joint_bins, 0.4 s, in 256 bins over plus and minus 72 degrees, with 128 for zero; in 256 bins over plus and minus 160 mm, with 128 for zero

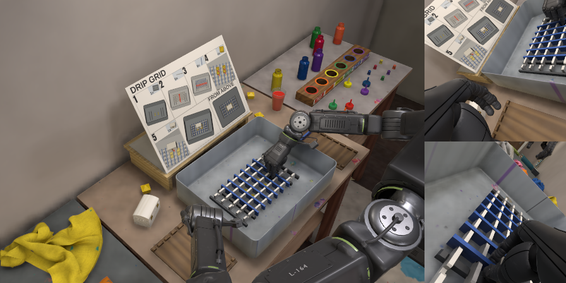R joints 35 30 -51 79 79 -62 -63, 495 -97 28, 2 4 -100, 7 100 4, 0, tips 12 32 105, 14 46 106, 5 37 55, -9 36 49, -18 35 45. L joints 98 79 -124 119 64 -31 22, 449 293 162, 0 0 -100, -87 49 0, 44, tips 12 -11 104, 20 -67 105, 5 -68 105, -8 -34 55, -18 -33 50. Torso joints 803. Base. Camera 14 691 1060, 50 -51 -70, -71 -70 0

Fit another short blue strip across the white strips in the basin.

128 127 128 125 129 127 127 0 129 134 125 130 122 124 128 128 126 128 129 127 128 128 127 128 128 128 128 128 128 128 139 128 128 128 128 128 128 128 128 128 128 128 128 128 128 128 128 128 128 128
